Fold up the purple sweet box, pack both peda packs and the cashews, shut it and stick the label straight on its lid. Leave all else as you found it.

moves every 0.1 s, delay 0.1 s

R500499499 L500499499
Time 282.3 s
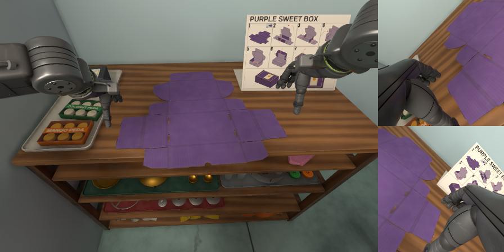C546 R559564335500600500499500600081t513490603i518589604m503590605r489590602l476588586e617524262 L449579339500600500501500400081t513510603i518411604m503410605r489410602l476412586e386528272

R500497499 L500498499
R500493499e499493501 L500493499e500494501
R500486499e500486501 L500486499e500486501
R500478498e500478501 L500478499e500478501
R500472498e499473501 L500472499e500473500
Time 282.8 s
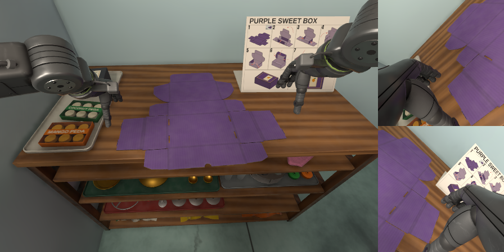C546 R559564335500600500499500600081t513490603i518589604m503590605r489590602l476588586e617524262 L449579339500600500501500400081t513510603i518411604m503410605r489410602l476412586e386528272

R500466499e499471501 L500466499e501471500
R499468499e499471501 L500468499e501472500
R499471499e499473501 L500471499e500473500
R500474499e499474501 L500474499e500475500
R500475499e500475501 L500475499e500475500
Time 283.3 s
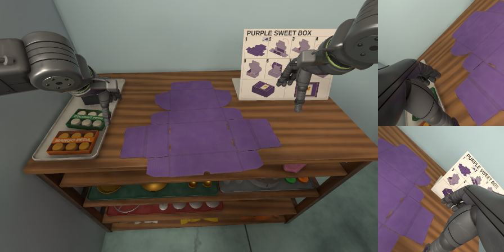C546 R559563335500600500499500600081t513490603i518589604m503590605r489590602l476588586e617523262 L449577339500600500501500400081t513510603i518411604m503410605r489410602l476412586e386527272

R500475499e500475501 L500474498e500475501
R500473499e500474501 L500473498e500474500
R500473499e499474501 L500473499e500474500
R500474499e499475501 L499474499e501475501
R500476499e500475501 L500476499e500476501
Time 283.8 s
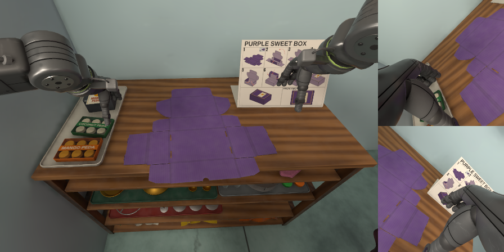C546 R559562335500600500499500600081t513490603i518589604m503590605r489590602l476588586e617523262 L449577339500600500501500400081t513510603i518411604m503410605r489410602l476412586e386527272

R500475499e500474501 L500475499e500475501
R500474498e500473501 L500474499e500474501
R500475498e500473501 L500476499e500474501
R500481498e500477501 L500481498e500477501
R500489499e500485501 L500489498e500485501
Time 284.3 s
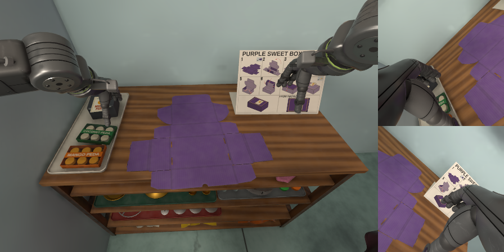C546 R559564335500600500499500600081t513490603i518589604m503590605r489590602l476588586e617523262 L449578339500600500501500400081t513510603i518411604m503410605r489410602l476412586e386528272

hold
hold
hold
hold
R499498498
hold
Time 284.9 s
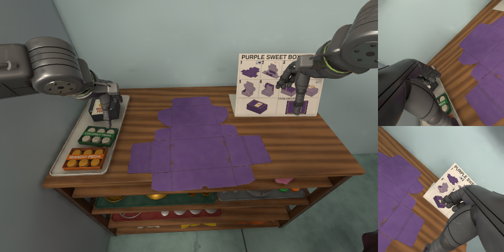C546 R559564335500600500499500600081t513490603i518589604m503590605r489590602l476588586e617524262 L449579338500600500501500400081t513510603i518411604m503410605r489410602l476412586e386528272

B505496501
B515488504
B528479507
B538472509
L505501506 B542468509
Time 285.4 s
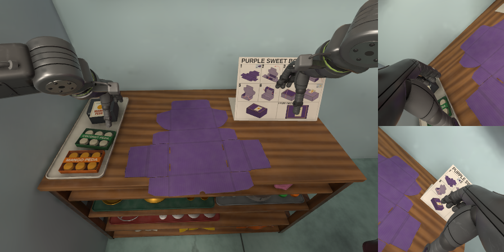C546 R559564336500600500499500600081t513490603i518589604m503590605r489590602l476588586e616524260 L450579339500600500501500400081t513510603i518411604m503410605r489410602l476412586e386528272

B540469509
B532475508
B520485505
hold
hold
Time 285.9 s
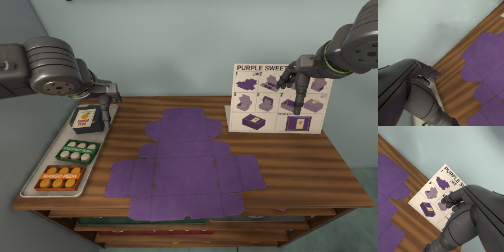C547 R558565334500600500499500600081t513490603i518589604m503590605r489590602l476588586e616523260 L448579337500600499501499400081t513510603i518411604m503410605r489410602l476412586e384528269

hold
hold
hold
hold
hold
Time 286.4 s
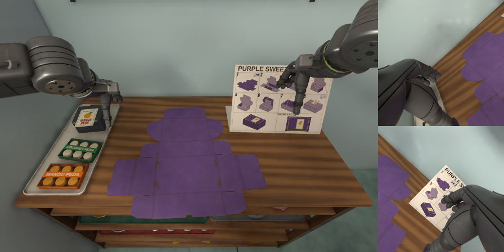C546 R559565335500600499499501600081t513490603i518589604m503590605r489590602l476588586e617523262 L449579339500600499501499400081t513510603i518411604m503410605r489410602l476412586e386528272

hold
hold
hold
hold
hold
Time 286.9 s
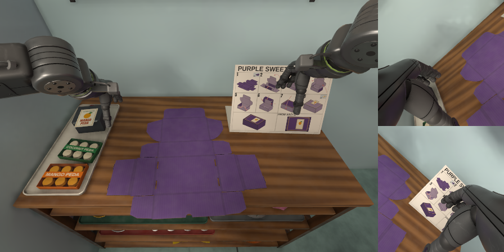C546 R559564335500600500499500600081t513490603i518589604m503590605r489590602l476588586e617523262 L449579339500600500501500400081t513510603i518411604m503410605r489410602l476412586e386528273

hold
Lt509494502i500496498m500498500
Lt536473499i502487494m500491498r500495499l500499499
Lt550447486i504474484m500481495r499490496l497497498
Lt540427469i504474481m500471488r497477487l494490493
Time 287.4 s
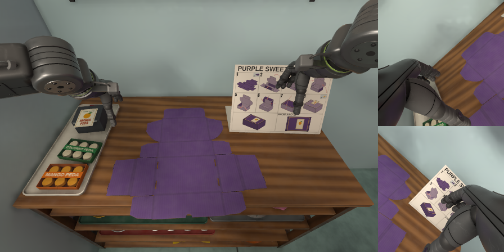C546 R559564335500600500499500600081t513490603i518589604m503590605r489590602l476588586e617523262 L449579339500600500501500400069t555478599i520394596m503397603r489403600l475412586e386528272

Lt503425460i503480483m500473486r496475483l491485487
Lt487450471m500484490l493488489
Lt483475485i501497496m500492493r499493495
Lt490493497m501500500r500499499
Lt494503506i501508508m500533516r500513510l499501500
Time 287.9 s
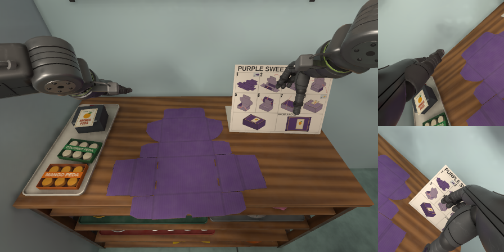C546 R559564335500600500499500600081t513490603i518589604m503590605r489590602l476588586e617523262 L449579339500600500501500400024t551415564i522383586m503375590r486381586l468400576e386528272

Lt491510512i502516512m501577506r503558515l503528513
Lt485516514i502520513m501587469r506584487l511561500
Lt483515509i502514508m501559451r505570457l513565473
Lt486509504i500510505r504534449l506542458
Lt492503500i500505502r501505470l504512470
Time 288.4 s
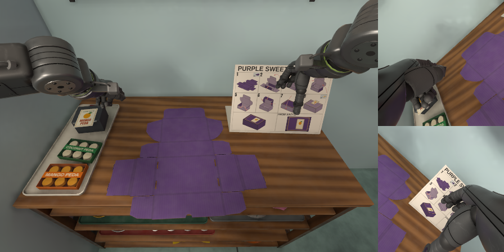C546 R559564335500600500499500600081t513490603i518589604m503590605r489590602l476588586e617523262 L449579339500600500501500400000t530432579i525404600m505467561r492469560l478470559e386528272

Lt497503501m500500494l503500490
Lm500499496r500500497l502499496
Rt509506502i500504498m500502500 Lr500500499l501499497
Rt536527499i501513494m500509498r500505498l500501499 Lt500501500l501500498
Rt550553486i503526484m500519495r499510496l497505497 Ll500500499
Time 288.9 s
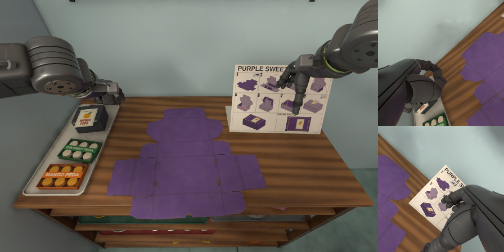C546 R559564335500600500499500600081t524496605i518592603m503592605r489591602l476588586e617523262 L449579339500600500501500400000t527434580i524407602m505466554r492469550l482469547e386528272

Rt540573469i504526481m500529488r497523488l493511491
Rt503575460i504520483m500527486r496525484l492512489
Rt487550470m500516490r497517488l493511489
Rt485523486i501503496m500508493r498508493l496506494
Rt490506498i501501499m501500500r499504496l498503497
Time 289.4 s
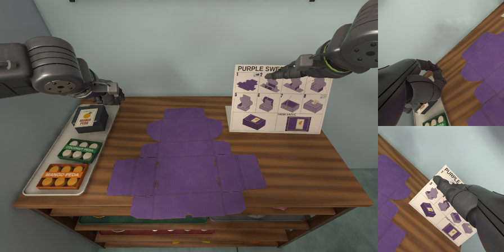C546 R559564335500600500499500600026t553583565i522618585m503625590r486618586l468600576e617523262 L449579339500600500501500400000t527434579i524407602m505466554r492469550l482469546e386528272

Rt494497506i501493507m501468516r501487509l499499501
Rt490491512i502484512m501423506r504442515l503470514
Rt485485513i502479514m501413469r506415487l511438501
Rt482486509i502486509m500440451r505430457l513435473
Rt486492504i500490505r503466450l507458459
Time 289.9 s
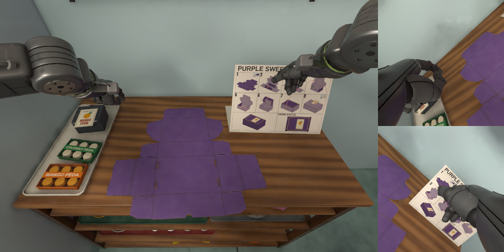C546 R559564335500600500499500600000t535571578i525598599m504535572r491537579l477542579e617523262 L449579339500600500501500400000t527434579i524407602m505466554r492469550l482469546e386528272

Rt492497499i500494503m500498485r501495471l504489468
Rt498498500m500500494
Rt500497502m500501496r500500497l501502495
Rt501497501r500500499l501501498 L501500499
Rt500498501 L503501500500502500500
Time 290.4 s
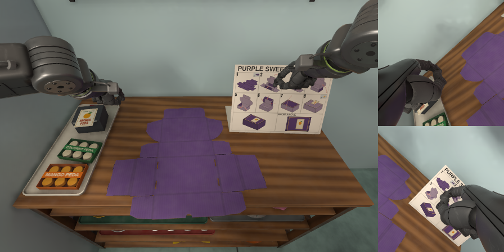C546 R559564335500600500499500600000t528566580i525592602m504533554r492531550l481532546e617523262 L449579339500600500501500400000t527434579i524407602m505466554r492469550l482469546e386528272

L508503501501504500500e502506507
L513506503501507500500e503512511
L519508504502510500500e504516514
L524511506503513500500e506520517
L528513506503515499500e507526519
